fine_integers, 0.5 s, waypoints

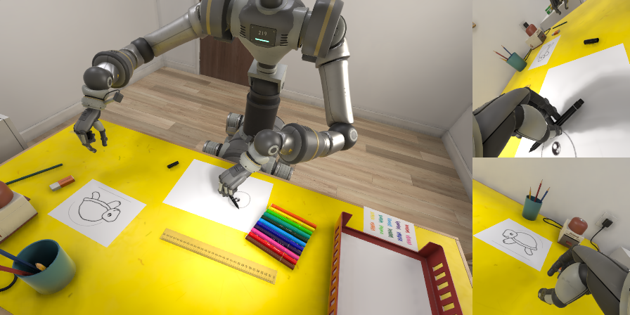R 673 -356 826, 3 24 -97, 99 -14 0, 13, tips 12 21 105, 13 57 105, 5 37 62, -8 34 56, -18 33 50. L 613 63 763, 1 1 -100, -72 69 0, 5, tips 12 -29 105, 21 -48 106, 5 -47 106, -8 -33 51, -17 -33 46. Camera 1059 207 1330, -71 -21 -67, -36 93 9
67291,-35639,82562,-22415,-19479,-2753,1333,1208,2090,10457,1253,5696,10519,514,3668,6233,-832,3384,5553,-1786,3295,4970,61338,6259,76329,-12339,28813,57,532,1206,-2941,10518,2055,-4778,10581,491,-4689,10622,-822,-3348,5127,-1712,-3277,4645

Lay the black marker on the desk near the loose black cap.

67245,-35587,82564,-22373,-19452,-2736,1336,1276,2108,10453,1309,5797,10524,473,3628,6310,-865,3386,5606,-1805,3318,5017,62903,-1882,79014,-15332,27346,62,0,1418,-4341,10038,1926,-4179,10382,435,-4021,10293,-814,-3438,4813,-1748,-3385,4321
